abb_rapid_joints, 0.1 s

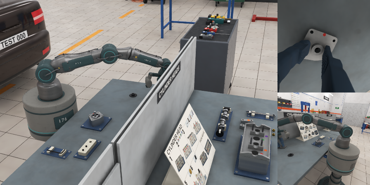R joints -52 73 40 -2 82 -97, 464 550 27, -13 -23 -97, -48 -84 26, 33. Torso joints 207. Base. Camera 1767 -833 1076, -65 60 -46, 70 72 -4
MoveAbsJ [-52.5,72.5,40.1,-2.1,82.0,-96.8], vmax, fine, tool0;
g_MoveTo 33.1;
Set_torso [207.2];
Set_base [0.0,0.0,0.0];

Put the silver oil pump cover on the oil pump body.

MoveAbsJ [-52.4,72.9,39.8,-2.1,81.9,-96.9], vmax, fine, tool0;
Set_base [0.1,0.0,0.0];
